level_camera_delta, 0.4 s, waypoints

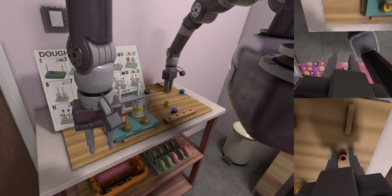R 161 410 869, 0 100 0, 63 0 78, 32. L -93 288 268, -1 100 0, 93 1 38, 33. Base. Camera 438, 3 49 87, 100 -7 0

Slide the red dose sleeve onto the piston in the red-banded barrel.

R500500500500501500483 B500500500
